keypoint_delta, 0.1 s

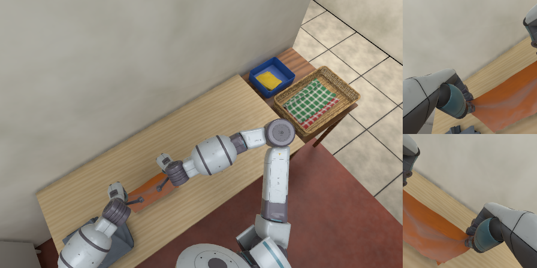R -214 1219 389, 3 100 2, -57 0 82, 0, tips 21 50 154, 31 63 155, 6 58 153. L -421 1215 252, -3 100 -1, 56 1 -83, 0, tips 22 -51 153, 29 -65 155, 5 -55 151. Base. Camera 1500, -3 90 43, 100 4 0

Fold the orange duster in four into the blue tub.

R488521515503500496498500504t505538482i497473487m501491494 L489522516501500500501500500t504464482i499528487m502507496 B500500500
